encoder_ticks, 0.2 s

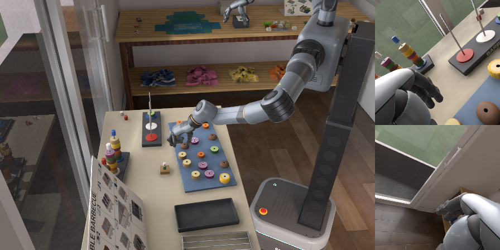R joints 50 92 -32 109 -98 71 -146, 541 -270 394, 0 0 -100, 100 0 0, 96, tips 17 -13 122, 29 106 123, 6 107 125, -18 107 121. L joints -3 86 -35 111 24 -41 84, 493 460 91, 1 -1 -100, -91 -42 -1, 42, tips 17 -18 124, 26 -76 125, 6 -76 124, -13 -40 67. Torso joints 736. Base. Camera -119 1554 1121, 37 -71 -60, -89 -46 -1
2616,3094,1687,3290,931,2858,390,96,17,-13,122,29,106,123,6,107,125,-18,107,121,2013,3028,1650,3315,2324,1577,3002,42,17,-18,124,26,-76,125,6,-76,124,-13,-40,67,736,0,0,2048

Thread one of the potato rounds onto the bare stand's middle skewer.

2616,3094,1687,3289,931,2858,390,96,17,-13,122,29,106,124,6,107,125,-18,107,121,1999,3011,1644,3296,2298,1591,3003,43,17,-17,124,26,-76,125,6,-77,125,-13,-40,67,736,0,0,2048
